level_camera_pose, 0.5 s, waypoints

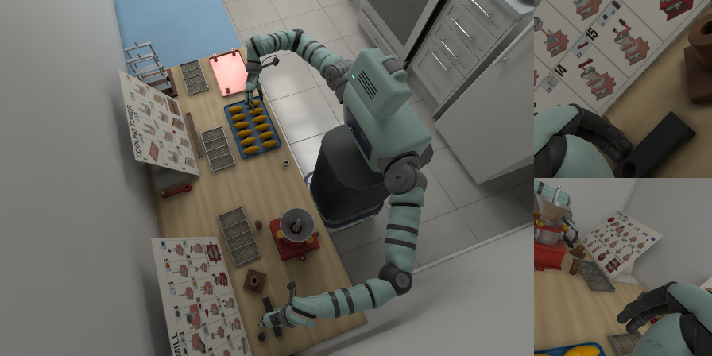R -65 866 686, 19 91 -37, -48 -24 -84, 59, tips 12 3 105, 18 74 105, 3 74 105. L -12 1033 -81, 1 100 0, 92 -1 39, 38, tips 13 -15 104, 18 -65 105, 3 -65 105. Base. Camera 1047, -3 92 39, 100 3 0
R484717421519591463452476416059t500500500i500500500m500500500 L497758230501600500592499539038t500500500i500500500m500500500 B500500500

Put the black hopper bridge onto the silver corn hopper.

R484717422i500501500 L497758230501600500592500539027t500495500i500506500m500506500
